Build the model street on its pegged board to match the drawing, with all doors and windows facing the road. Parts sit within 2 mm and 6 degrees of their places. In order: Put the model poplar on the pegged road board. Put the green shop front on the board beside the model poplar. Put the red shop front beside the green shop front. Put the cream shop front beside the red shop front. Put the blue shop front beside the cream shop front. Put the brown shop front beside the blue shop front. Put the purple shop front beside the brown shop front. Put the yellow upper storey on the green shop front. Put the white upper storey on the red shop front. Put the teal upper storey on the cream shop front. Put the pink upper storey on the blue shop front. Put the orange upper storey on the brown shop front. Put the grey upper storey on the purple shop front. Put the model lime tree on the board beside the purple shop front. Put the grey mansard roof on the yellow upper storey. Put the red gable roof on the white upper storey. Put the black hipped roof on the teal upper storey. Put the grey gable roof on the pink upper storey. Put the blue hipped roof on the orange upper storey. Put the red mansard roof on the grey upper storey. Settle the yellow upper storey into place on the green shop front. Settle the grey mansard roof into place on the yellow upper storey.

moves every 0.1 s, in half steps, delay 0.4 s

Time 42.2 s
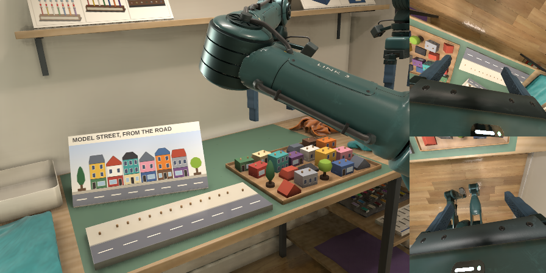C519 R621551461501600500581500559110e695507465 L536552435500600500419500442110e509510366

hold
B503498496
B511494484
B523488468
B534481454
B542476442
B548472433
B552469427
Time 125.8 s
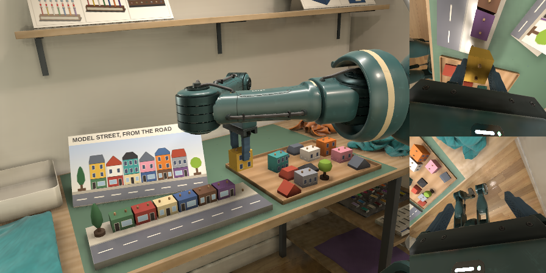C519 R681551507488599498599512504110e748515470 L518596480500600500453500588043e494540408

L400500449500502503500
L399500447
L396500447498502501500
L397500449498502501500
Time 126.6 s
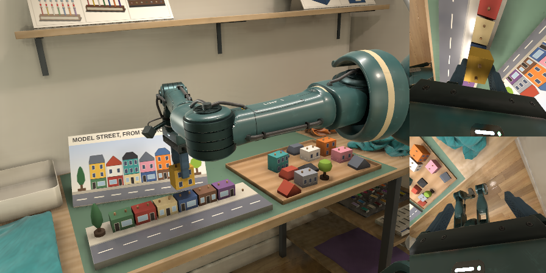C519 R681551507488599498599512504110e748515470 L475596459500600500456500590043e499544387

L426512463
L447514475
L471510488500500503500
hold
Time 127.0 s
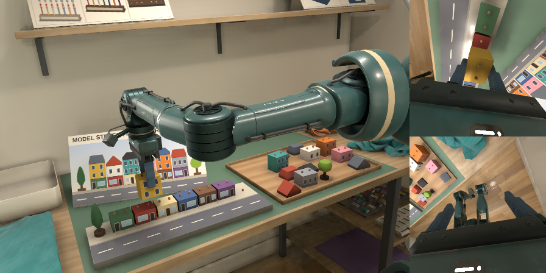C519 R681551507488599498599512504110e748515470 L454596448501600500457500590043e499545388

hold
hold
hold
hold
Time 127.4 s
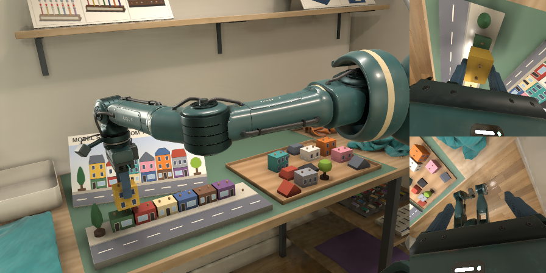C519 R681551507488599498599512504110e748515470 L442599443501600500457500590043e497543392

L489502496
L477506491503502500500
L475506490
L482504494
L492508499
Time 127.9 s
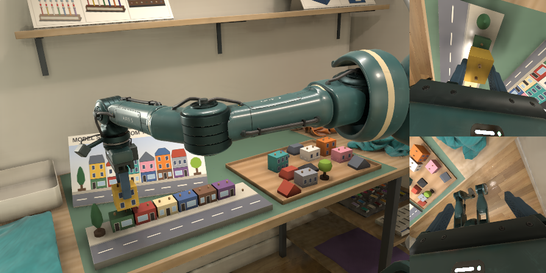C519 R681551507488599498599512504110e748515470 L442599443500600500457500590043e498544392

L497514500
L499520498
L499520498
L500512500
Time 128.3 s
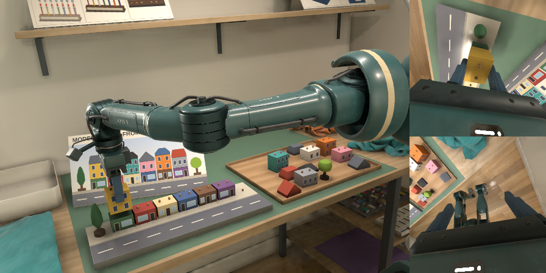C519 R681551507488599498599512504110e748515470 L438600441500600502458499591043e497543394

hold
hold
L499504498500500500512
hold
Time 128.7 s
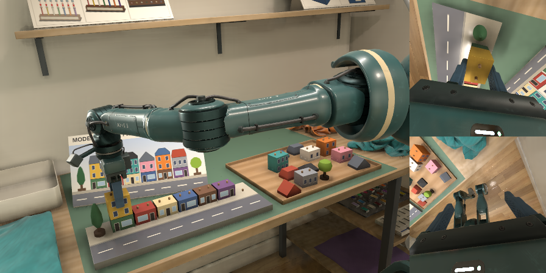C519 R681551507488599498599512504110e748515470 L437604441500600501458499591043e497543394

hold
L501500502
L501484502
L500460500
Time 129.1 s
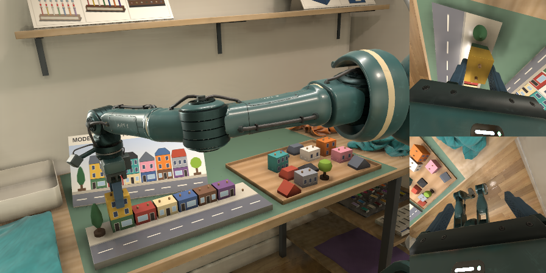C519 R681551507488599498599512504110e748515470 L437604441500600501458499591047e497543394

L512442508
L535436522
L560450538e505510485
L580474553
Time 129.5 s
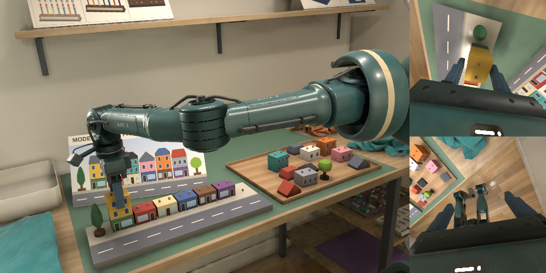C519 R681551507488599498599512504110e748515470 L437602441500600501458499591055e497543394

L589494557
L595502561500498497500
L596504562
L596506562
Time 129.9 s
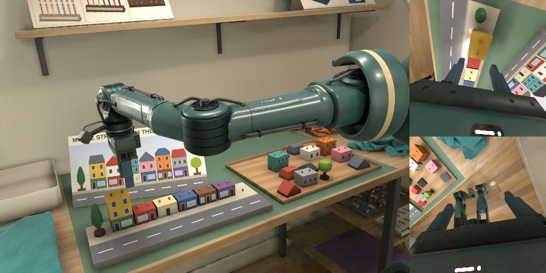C519 R681551507488599498599512504110e748515470 L446591446499600501458499591055e498543391

L596506562
L596504562
L596504562500498500500
L596504562
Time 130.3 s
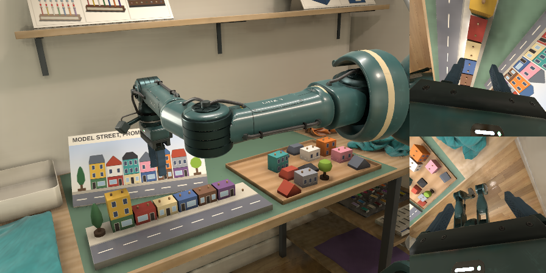C519 R681551507488599498599512504110e748515470 L463591457500600501457499590055e498544390

L596504562
L595504561
L594504559500498497500
L595502561
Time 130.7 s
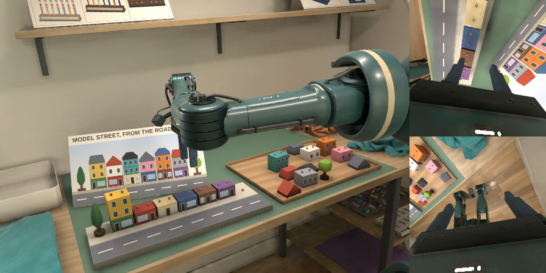C519 R681551507488599498599512504110e748515470 L485592471499600501456499590055e496542395

L596502562
Re500500500 L595504561500500500500e502482585
L594504559500498500500e506480587
L596502562e514480596
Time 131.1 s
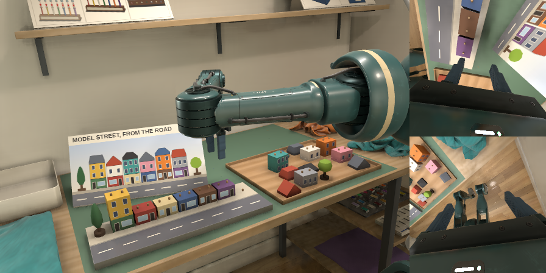C519 R681551507488599498599512504110e748515470 L505593483500600501456499590055e494540407

L595504561e521486598
L595504561500498500500e527484596
L594502559
L595502561
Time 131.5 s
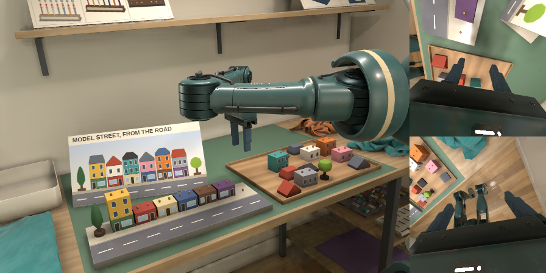C519 R681551507488599498599512504110e748515470 L525593496500600500455499589055e495537424

L592504561
L592504561
L596504562502498499500
L598504561e568498581
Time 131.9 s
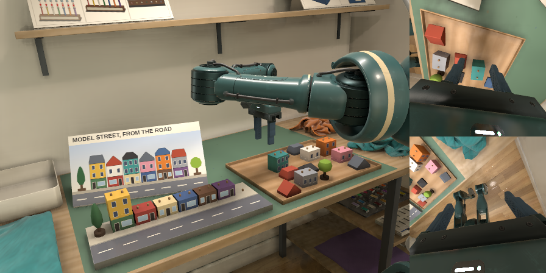C519 R681551507488599498599512504110e748516470 L545594508499600500454500589055e500534445

L594508559e574498576
L594514559e583502574
L584534554500500500500
L568554545
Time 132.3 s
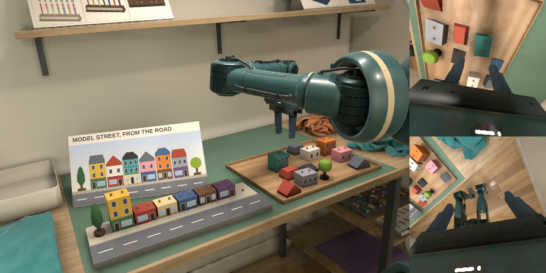C519 R681551507488599498599512504110e748516470 L562595519500600500453500588055e512534464

L549566532
L527560519
L512542508
L503520503
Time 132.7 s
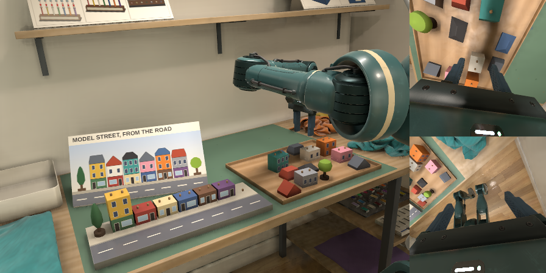C519 R681551507488599498599512504110e748515470 L583600532500600499453501588055e528535479

hold
hold
hold
L501512502501498502500
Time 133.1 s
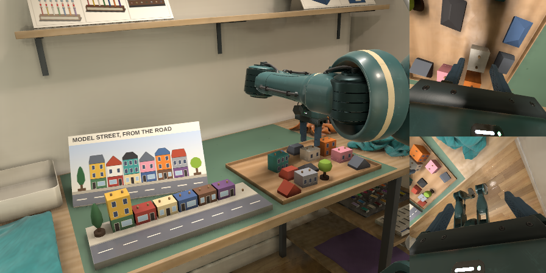C519 R681551507488599498599512504110e748515470 L589610536500600499453501588055e536541484

L503526503
L501536502
L498538501
L500532500e503510500
L500524500e503504500
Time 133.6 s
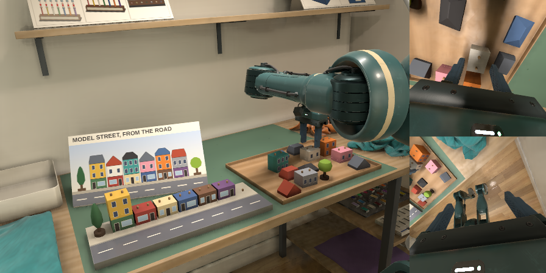C519 R681551507488599498599512504110e748515470 L589612536500600500452500588055e536542484

L500512500
hold
hold
L500500500500500500460
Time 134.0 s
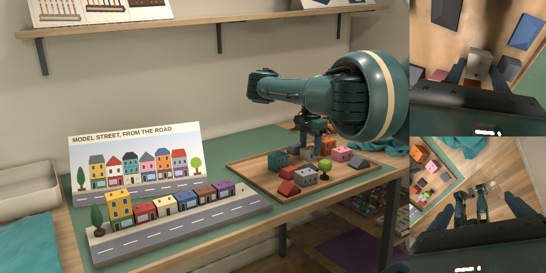C519 R681551507488599498599512504110e748516470 L589619536499600500452500588055e538546484

L500500500500500500460
L500500500500500500460
L500500500500500500460
L500500500500500500490
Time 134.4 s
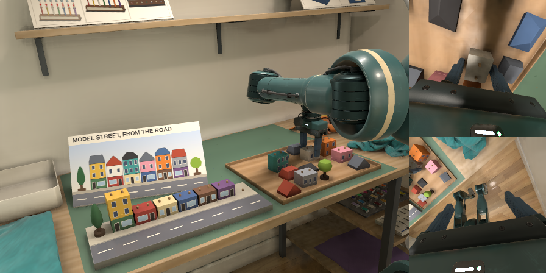C519 R681551507488599498599512504110e748515470 L589620536499600500452500588055e538546485

L500500500500500500490
L500500500500500500490
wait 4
L500472500
L497442500
L489414494
L474408483
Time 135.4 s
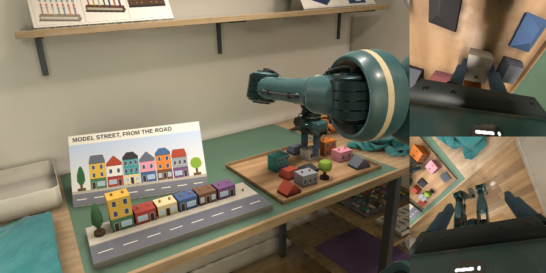C519 R681551507488599498599512504110e748515470 L589620536500600500452500588043e538546484

L449422465e442452463
L424448449
L408470439497502500500
L404484435
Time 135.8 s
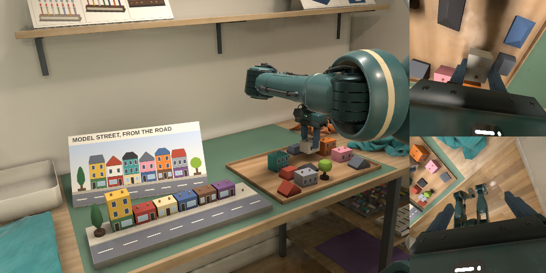C519 R681551507488599498599512504110e748515470 L588610536499600500452499588043e536541484

L401492435
L401492435500502500500
L401492435e433494404
L403492433
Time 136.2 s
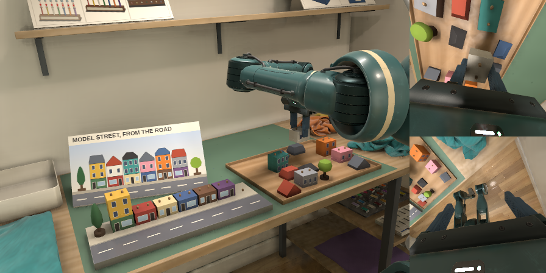C519 R681551507488599498599512504110e748515470 L574598527500600501453499588043e521534474

L404492435498502501500
L404492435
L403492436
L404492435
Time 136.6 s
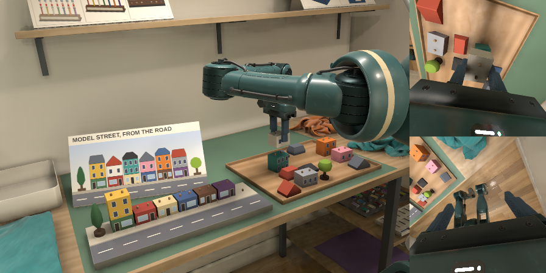C519 R681551507488599498599512504110e748515470 L556596515500600501454499589043e505534455

L404490435499502498500
L403490436
L401490435498502501500
L404492435
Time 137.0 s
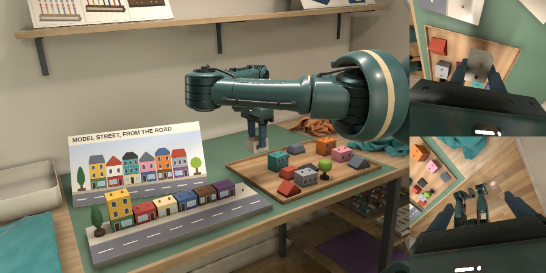C519 R681551507488599498599512504110e748515470 L533594500499600501455499589043e496536434

L403492433498502501500
L404492435
L401490435
L403492436e514518446
